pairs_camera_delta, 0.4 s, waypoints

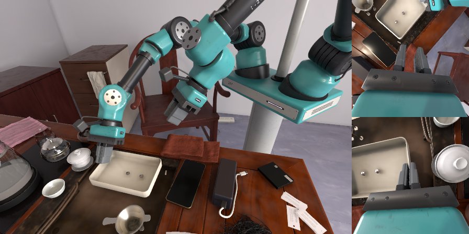R -224 129 548, -14 99 -10, -96 -11 24, 3. L -9 -1 510, -58 76 28, -30 -52 80, 22. Camera 1204, -5 -83 -56

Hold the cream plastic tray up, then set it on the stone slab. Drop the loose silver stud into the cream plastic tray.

R: position x=+1 y=+23 z=+13 rotation rx=-0.1 ry=+0.1 rz=+0.1 grip=+2 | L: position x=+36 y=-10 z=-2 rotation rx=+0.8 ry=+0.5 rz=-1.5
